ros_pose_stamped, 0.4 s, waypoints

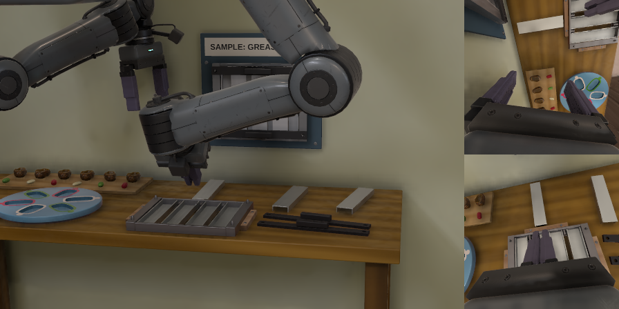R 318 -158 74, 71 0 -71, 0 -100 0, 5. L 463 -22 200, -1 -11 -99, -95 31 -3, 94. Camera -1105 -565 460, 95 22 -23, 22 -98 -2
right_pose: {position: {x: 0.3177, y: -0.1581, z: 0.0739}, orientation: {x: 0.923, y: 0.000, z: 0.384, w: 0.001}}
right_gripper: {position: 0.0052}
left_pose: {position: {x: 0.4628, y: -0.0217, z: 0.1996}, orientation: {x: 0.584, y: -0.810, z: 0.042, w: 0.034}}
left_gripper: {position: 0.0940}

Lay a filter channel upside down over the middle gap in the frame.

right_pose: {position: {x: 0.4060, y: -0.1562, z: 0.0661}, orientation: {x: 0.925, y: 0.000, z: 0.380, w: 0.001}}
right_gripper: {position: 0.0467}
left_pose: {position: {x: 0.4630, y: -0.0218, z: 0.1997}, orientation: {x: 0.584, y: -0.810, z: 0.042, w: 0.034}}
